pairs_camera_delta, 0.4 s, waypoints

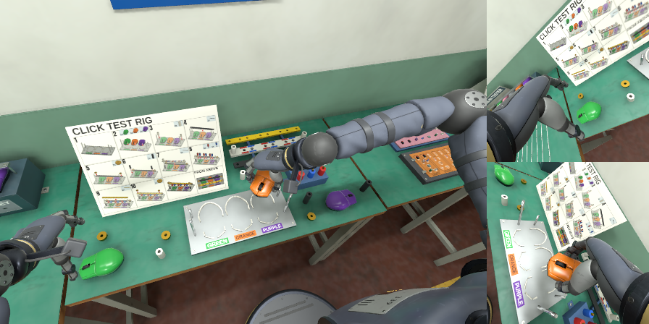R 55 59 676, -4 61 79, -87 -41 27, 56, tips 16 10 125, 24 80 125, 7 82 125, -10 43 56, -22 42 50. L -363 182 507, -5 61 79, 33 76 -56, 96, tips 15 12 123, 23 -106 124, 6 -106 125, -10 -40 66, -21 -39 60. Base. Camera 742, 5 -61 -79

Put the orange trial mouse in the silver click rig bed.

R: position x=-47 y=+46 z=+12 rotation rx=+0.7 ry=-13.1 rz=-16.5 grip=-15 thumb thumb_x=+0 thumb_y=+16 thumb_z=-2 index index_x=-1 index_y=-8 index_z=-1 middle middle_x=+0 middle_y=-9 middle_z=-2 ring ring_x=+0 ring_y=+0 ring_z=+0 little little_x=+0 little_y=+0 little_z=+0 | L: position x=+0 y=+0 z=+0 thumb thumb_x=+0 thumb_y=+0 thumb_z=+0 index index_x=-1 index_y=+0 index_z=+0 middle middle_x=-1 middle_y=+0 middle_z=+0 ring ring_x=+0 ring_y=+0 ring_z=+0 little little_x=+1 little_y=+1 little_z=+0 | base forward=+0 left=+0 turn_left=+0.0
